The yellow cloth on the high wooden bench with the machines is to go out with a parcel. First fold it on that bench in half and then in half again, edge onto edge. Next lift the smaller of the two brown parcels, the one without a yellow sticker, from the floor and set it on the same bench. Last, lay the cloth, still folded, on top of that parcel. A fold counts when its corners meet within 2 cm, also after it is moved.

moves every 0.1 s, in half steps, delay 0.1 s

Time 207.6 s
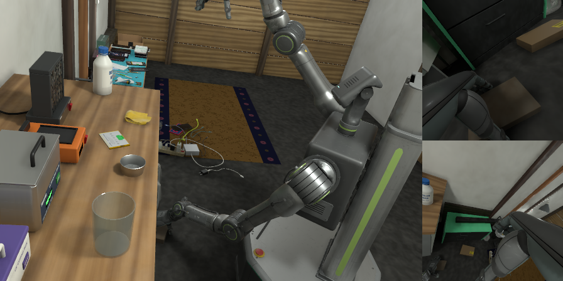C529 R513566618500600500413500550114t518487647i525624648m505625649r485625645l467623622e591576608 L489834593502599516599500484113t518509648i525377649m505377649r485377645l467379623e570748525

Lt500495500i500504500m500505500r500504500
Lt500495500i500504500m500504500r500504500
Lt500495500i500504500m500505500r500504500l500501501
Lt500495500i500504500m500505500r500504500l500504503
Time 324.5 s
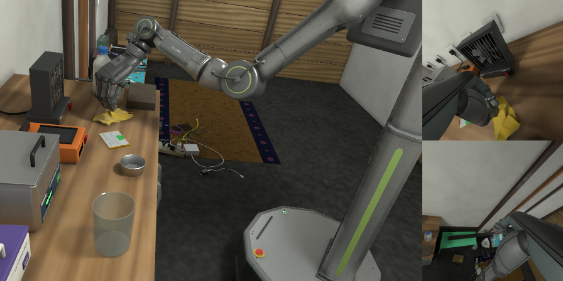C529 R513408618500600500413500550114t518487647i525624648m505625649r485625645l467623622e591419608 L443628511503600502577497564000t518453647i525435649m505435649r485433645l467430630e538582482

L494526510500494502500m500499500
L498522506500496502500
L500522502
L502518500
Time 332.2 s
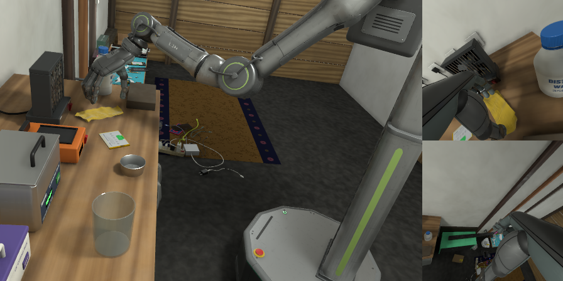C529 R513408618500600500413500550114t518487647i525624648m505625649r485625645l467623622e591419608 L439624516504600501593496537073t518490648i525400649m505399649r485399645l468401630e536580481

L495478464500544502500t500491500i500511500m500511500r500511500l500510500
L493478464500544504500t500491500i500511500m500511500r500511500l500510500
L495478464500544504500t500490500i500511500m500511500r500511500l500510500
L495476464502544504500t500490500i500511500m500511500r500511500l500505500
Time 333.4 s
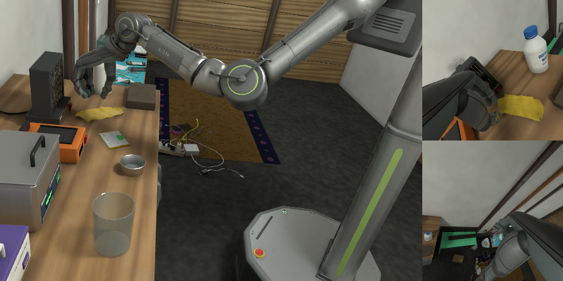C529 R513408618500600500413500550114t518487647i525624648m505625649r485625645l467623622e591419608 L435616501500600500597500474017t518461647i525428648m505425649r485424645l467422630e535574453

L502498500
Lm500499500
L502500506502504502500
L502504514504512504500
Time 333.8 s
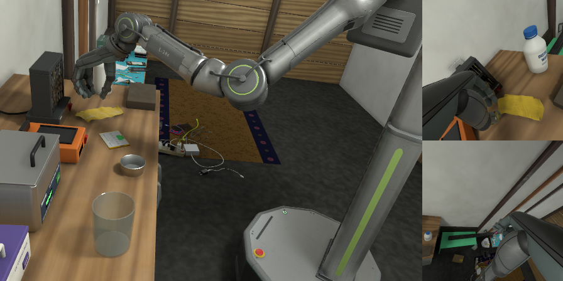C529 R513408618500600500413500550114t518487647i525624648m505625649r485625645l467623622e591419608 L435616501500600500597500474019t517463648i525426649m505426649r485424645l467422630e535574453

L501510524506520508500
L501514534506528512500
L501516540508534516500
L499518544510538516500
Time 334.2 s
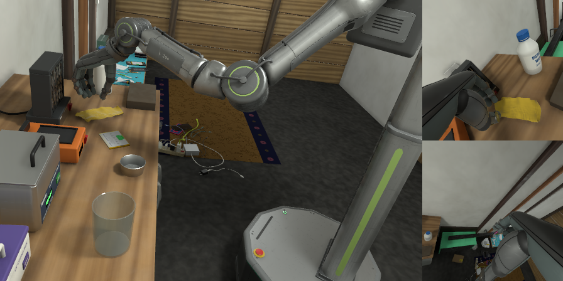C529 R513408618500600500413500550114t518487647i525624648m505625649r485625645l467623622e591419608 L434618505496600503593504465019t517463648i525426649m505425649r485424645l467422630e536574453

L499520544510538516500
L499520544510538516500
L497530544509536518500
L493546540510532516500
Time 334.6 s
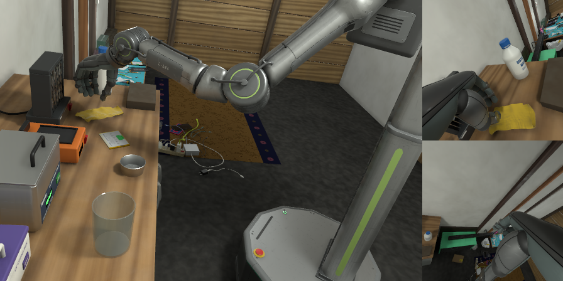C529 R513408618500600500413500550114t518487647i525624648m505625649r485625645l467623622e591419608 L434621512489599509582515445019t517463648i525426649m505425649r485424645l467422630e537576455

L491560534508524512500
L491560522
L496546512502506504500
L500524506
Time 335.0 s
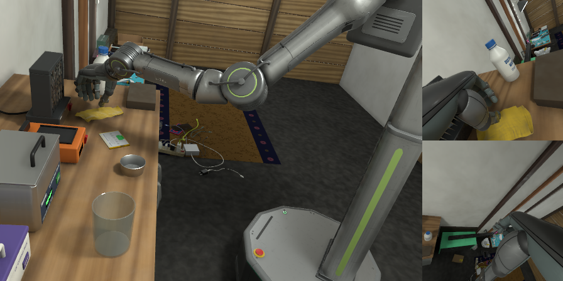C529 R513408618500600500413500550114t518487647i525624648m505625649r485625645l467623622e591419608 L431631518483597516571523434020t517463648i525426649m505425649r485424645l467422630e536577460

hold
hold
hold
hold
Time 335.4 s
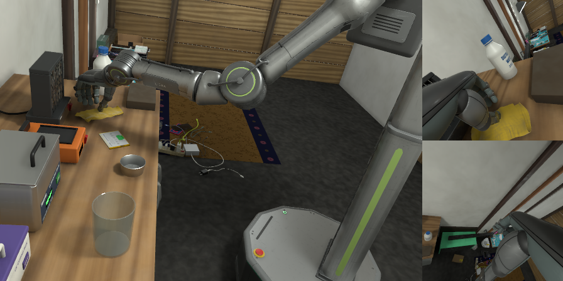C529 R513408618500600500413500550114t518487647i525624648m505625649r485625645l467623622e591419608 L431634519483597517571524433020t517463648i525426649m505425649r485424645l467422630e535577462

hold
L502498502
L502500502
hold
Lt501501500
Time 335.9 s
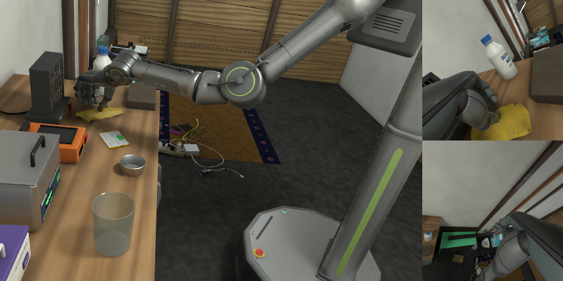C529 R513408618500600500413500550114t518487647i525624648m505625649r485625645l467623622e591419608 L431634519483597516571524433019t517463648i525426649m505425649r485424645l467422630e535577462

hold
hold
L502500500
Lt501502501
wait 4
L506502498500502498500
L512502494498502498500
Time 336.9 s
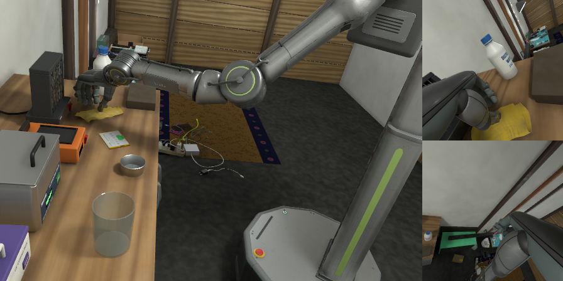C529 R513408618500600500413500550114t518487647i525624648m505625649r485625645l467623622e591419608 L431634519483597516571524433020t518463648i525426649m505425649r485424645l467422630e535577463

L518502489496502496500
L520504485494502494500t500503501
L520504485494500494500
L520504485492500494500t500505501
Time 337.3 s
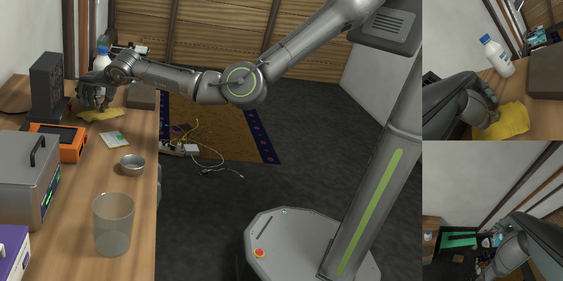C529 R513408618500600500413500550114t518487647i525624648m505625649r485625645l467623622e591419608 L433635518486598515570520432017t518461648i525426649m505425649r485424645l467422630e536577461

L520504485492500492500t500506501
L520504485492500492500t500507501
L518504485494500492500t500508501
L520506485494500494500
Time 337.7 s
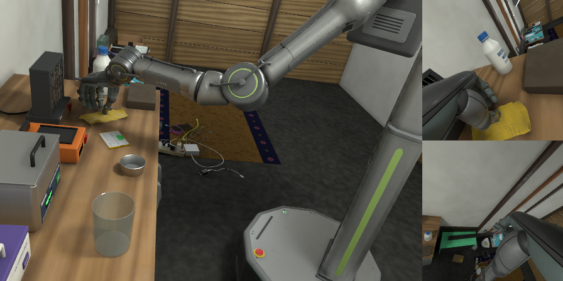C529 R513408618500600500413500550114t518487647i525624648m505625649r485625645l467623622e591419608 L436635515490599510571515431018t518461647i525426649m505425649r485424645l467422630e536577460

L516504486494500494500t500507502
L514504490
L508504494t499507502
hold
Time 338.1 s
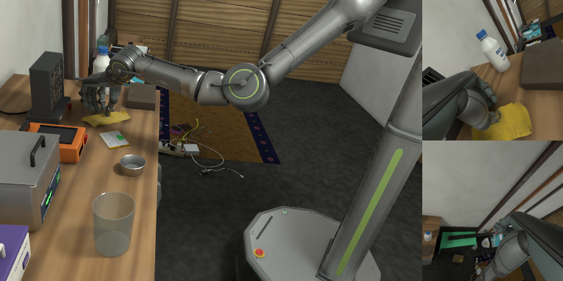C529 R513408618500600500413500550114t518487647i525624648m505625649r485625645l467623622e591419608 L438635513492599508571511431020t518463648i525426649m505425649r485424645l467422630e537577458

hold
L506494496
L506480496
L502460490
L498444486t500499500
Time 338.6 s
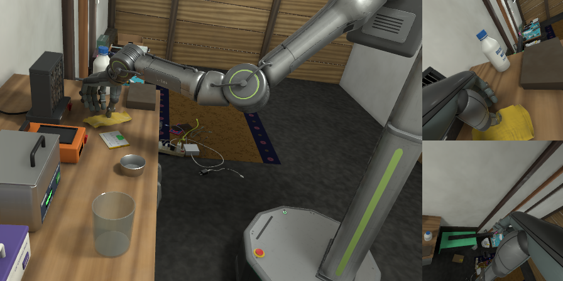C529 R513409618500600500413500550114t518487647i525624648m505625649r485625645l467623622e591419608 L438634512493599507572510431025t517468649i525426649m505425649r485424645l467422630e537577458

L498450488t501496499
Lt501495499
hold
hold
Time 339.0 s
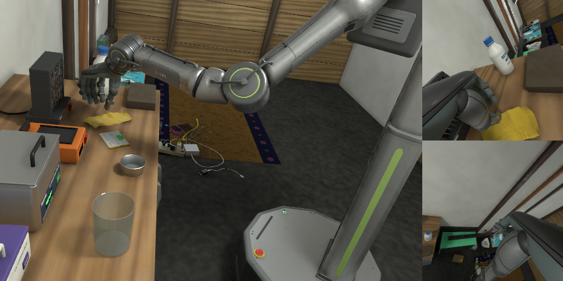C529 R513408618500600500413500550114t518487647i525624648m505625649r485625645l467623622e591419608 L438627511493599508572510431021t518465648i525426649m505425649r485424645l467422630e536575454

hold
hold
L498492488498492498500t500495500i500503500m500503500r500504500l500504500
L493488476494482494500t500495499i500501500m500501500
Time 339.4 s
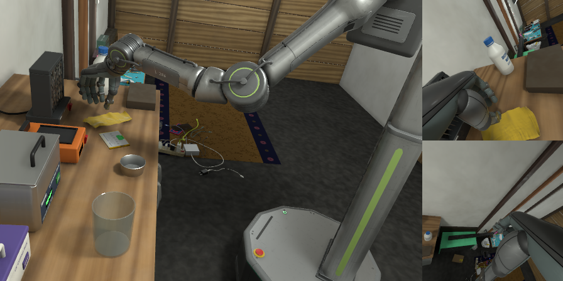C529 R513408618500600500413500550114t518487647i525624648m505625649r485625645l467623622e591419608 L437627511493599508572510431020t518464648i525426649m505425649r485425645l467422630e536575454

L485482462492472490500t501483495i499507498m500504499
L481480455490468488500t500499500i500502500m500502500
L483482458490470490500t500495499i500502500m500502500
L487484464490474492500t501488496i500506498m500504499
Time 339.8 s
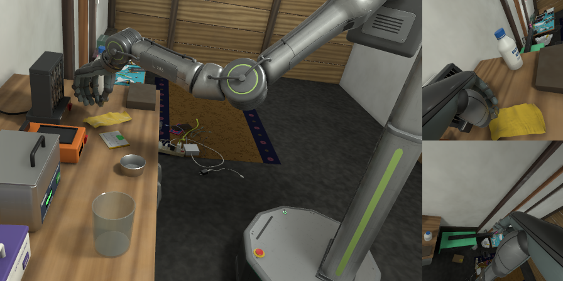C529 R513408618500600500413500550114t518487647i525624648m505625649r485625645l467623622e591419608 L435625504498600503582503443007t518454647i525430648m505429649r485428645l467426630e534573453

L493488478494484494500t500503501i500499500m500499500
Lt499509502i500498501m500500501
Lt499511503
hold
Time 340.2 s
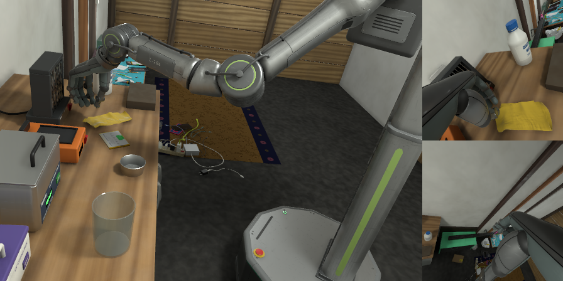C529 R513408618500600500413500550114t518487647i525624648m505625649r485625645l467623622e591419608 L433623500502600500587498450009t518457647i525430649m505429649r485428645l467426630e532571453

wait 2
L504510512498494502500
L505524522498488502500
L507540530500484500500
L505548528500484500500
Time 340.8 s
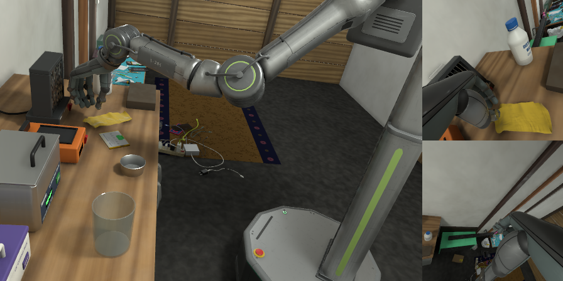C529 R513408618500600500413500550114t518487647i525624648m505625649r485625645l467623622e591419608 L433625502501600499588498453011t518459648i525430649m505430650r485428645l467426630e533573455

L505548522
L504540512498494502500
L504524506
hold
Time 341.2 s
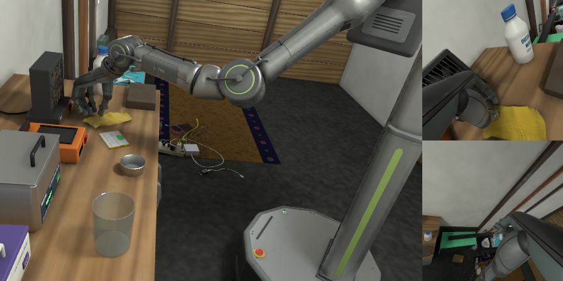C529 R513408618500600500413500550114t518487647i525624648m505625649r485625645l467623622e591419608 L434633506502600499591498459011t518459648i525430649m505430650r485428645l467426630e534576461

hold
L504498500500500500500
L504496500
hold
L504498500
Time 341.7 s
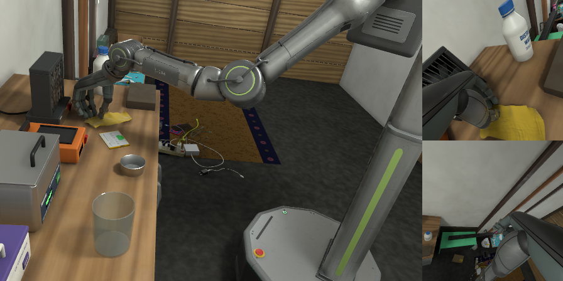C529 R513408618500600500413500550114t518487647i525624648m505625649r485625645l467623622e591419608 L434635506501600499591498460011t518459648i525430649m505430650r485428645l467426630e535576462

L504502500
L502504500
L502506500
L504506500
L504506500m500499500
